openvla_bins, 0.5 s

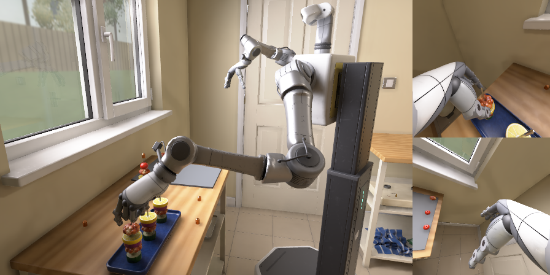R 165 -297 1541, 1 97 26, -73 -17 67, 104, tips 9 -10 133, 25 112 135, 7 113 135, -11 113 131. L -208 215 721, -31 81 50, 65 -20 74, 35, tips 13 -14 134, 16 -81 136, 7 -48 70, -11 -46 61. Base. Camera 536, -1 -97 -26

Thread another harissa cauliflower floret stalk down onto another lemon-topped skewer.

128 128 128 128 128 128 255 128 128 128 128 128 128 128 128 128 128 128 128 116 67 173 127 139 131 108 128 128 128 128 125 128 128 128 133 128 128 132 128 128 128
